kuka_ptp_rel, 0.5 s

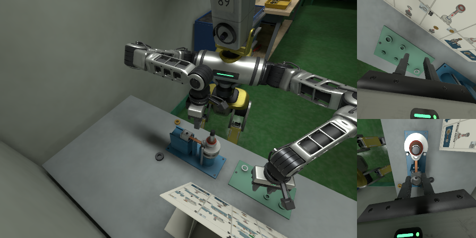R joints 119 23 -95 101 -63 91 -13, 376 -40 262, 0 0 -100, 100 2 0, 26. L joints 110 44 -116 90 -75 79 51, 490 241 132, 0 0 -100, 16 -99 0, 39. Torso joints 348. Base. Camera 786 74 764, -60 -29 -75, -38 92 -5

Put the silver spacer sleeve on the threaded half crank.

R: PTP_REL {A1 2.07, A2 -8.52, A3 1.01, A4 -10.85, A5 2.70, A6 2.28, A7 -2.58}
R: GRIP(0.0)
L: PTP_REL {A1 0.12, A2 -0.01, A3 0.05, A4 -0.01, A5 0.08, A6 0.14, A7 0.00}
SET_torso({t1 -1.1})
